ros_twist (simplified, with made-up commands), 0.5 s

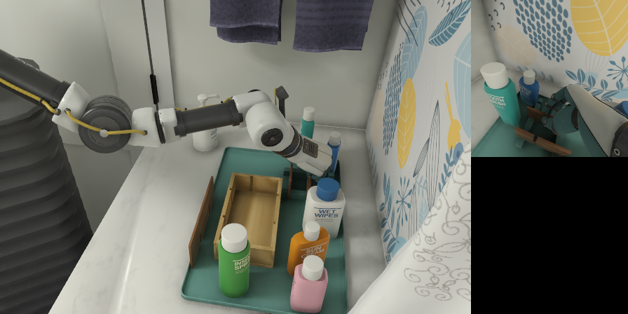R 670 -420 66, 25 34 -91, 81 -58 0, 4, tips 15 37 125, 24 57 126, 6 56 126, -10 40 66, -21 39 60. Base. Camera 188 -989 674, 35 70 -62, 90 -44 1

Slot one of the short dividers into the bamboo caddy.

twist: {linear: {x: -0.001, y: -0.001, z: -0.006}, angular: {x: 0.00, y: 0.00, z: 0.00}}
gripper: {position: 0.000}
thumb: {thumb_x: 0.002, thumb_y: 0.022, thumb_z: -0.008}
index: {index_x: -0.003, index_y: -0.006, index_z: -0.003}
middle: {middle_x: 0.000, middle_y: -0.007, middle_z: -0.006}
ring: {ring_x: 0.000, ring_y: -0.001, ring_z: -0.006}
little: {little_x: 0.001, little_y: 0.000, little_z: -0.006}
cmd_vel: {linear: {x: 0.000, y: 0.000}, angular: {z: 0.000}}
